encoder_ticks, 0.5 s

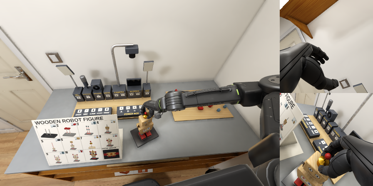R joints 83 59 -112 127 42 -38 68, 422 -115 1083, -12 23 -97, 89 45 -1, 18, tips 12 25 104, 20 56 105, 4 55 105, -9 35 47, -18 35 43. L joints 143 110 -117 137 48 -39 54, 461 361 1430, 78 -19 -59, -62 -13 -77, 50, tips 13 -8 104, 17 -71 106, 3 -70 105, -11 -71 102, -23 -72 92. Torso joints 931. Base. Head -12 48. Camera 131 -17 1599, 65 -14 -74, -21 -98 0
2994,2716,778,3489,2528,1618,2818,18,12,25,104,20,56,105,4,55,105,-9,35,47,-18,35,43,3672,3303,721,3607,2594,1599,2662,50,13,-8,104,17,-71,106,3,-70,105,-11,-71,102,-23,-72,92,931,0,0,2048,1907,2594

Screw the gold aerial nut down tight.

2867,2638,877,3575,2300,1202,3320,3,14,36,101,19,48,104,5,48,103,-9,35,47,-18,35,43,3672,3301,720,3606,2592,1600,2664,50,12,-8,104,18,-71,106,3,-70,105,-11,-71,102,-23,-72,92,931,0,0,2048,1907,2594
